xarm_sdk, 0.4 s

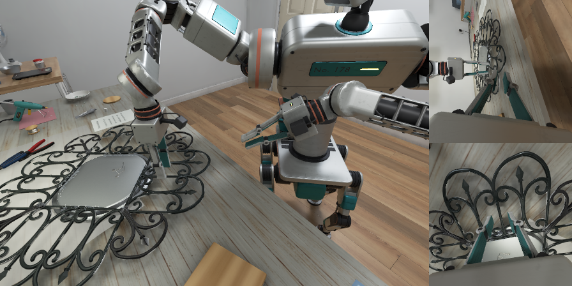R 526 -539 64, 0 0 -100, 99 11 0, 40. L 438 -290 119, 4 -87 -50, 0 50 -87, 17. Camera 962 -273 479, -80 -19 -57, -19 98 -6
right.set_servo_cartesian([526.1, -539.3, 63.8, 180.0, -0.1, 96.1])
right.set_gripper_position(238)
left.set_servo_cartesian([438.0, -290.3, 119.4, -119.8, 1.2, -178.1])
left.set_gripper_position(99)

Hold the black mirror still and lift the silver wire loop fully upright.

right.set_servo_cartesian([524.2, -537.9, 29.9, 179.9, -0.1, 96.6])
left.set_servo_cartesian([438.1, -290.5, 119.2, -119.8, 1.2, -178.1])
